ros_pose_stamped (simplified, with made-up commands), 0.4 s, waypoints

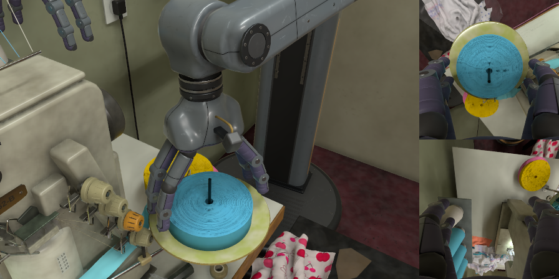R 684 -283 364, 0 0 -100, 0 100 0, 151, tips 22 -87 176, 22 87 176, -22 87 176, -22 -87 176. L 772 108 191, 8 11 -99, 81 -59 0, 151, tips 22 87 176, 22 -87 176, -22 -87 176, -22 87 176. Camera 1183 315 651, -71 -36 -61, -45 89 1
right_pose: {position: {x: 0.6844, y: -0.2834, z: 0.3640}, orientation: {x: 0.000, y: -1.000, z: 0.000, w: 0.000}}
right_gripper: {position: 0.1513}
right_thumb: {thumb_x: 0.0221, thumb_y: -0.0874, thumb_z: 0.1760}
right_index: {index_x: 0.0221, index_y: 0.0872, index_z: 0.1761}
right_middle: {middle_x: -0.0221, middle_y: 0.0872, middle_z: 0.1761}
right_ring: {ring_x: -0.0221, ring_y: -0.0872, ring_z: 0.1761}
left_pose: {position: {x: 0.7724, y: 0.1083, z: 0.1906}, orientation: {x: -0.890, y: -0.451, z: -0.060, w: 0.031}}
left_gripper: {position: 0.1513}
left_thumb: {thumb_x: 0.0224, thumb_y: 0.0871, thumb_z: 0.1761}
left_index: {index_x: 0.0221, index_y: -0.0870, index_z: 0.1762}
left_middle: {middle_x: -0.0221, middle_y: -0.0873, middle_z: 0.1763}
left_ring: {ring_x: -0.0221, ring_y: 0.0872, ring_z: 0.1759}

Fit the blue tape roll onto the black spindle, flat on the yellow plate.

right_pose: {position: {x: 0.6839, y: -0.2832, z: 0.3645}, orientation: {x: 0.000, y: -1.000, z: 0.000, w: 0.000}}
left_pose: {position: {x: 0.7540, y: 0.1119, z: 0.2725}, orientation: {x: -0.890, y: -0.451, z: -0.059, w: 0.031}}
left_thumb: {thumb_x: 0.0224, thumb_y: 0.0870, thumb_z: 0.1761}
left_index: {index_x: 0.0221, index_y: -0.0866, index_z: 0.1761}
left_middle: {middle_x: -0.0221, middle_y: -0.0872, middle_z: 0.1764}
left_ring: {ring_x: -0.0221, ring_y: 0.0871, ring_z: 0.1760}
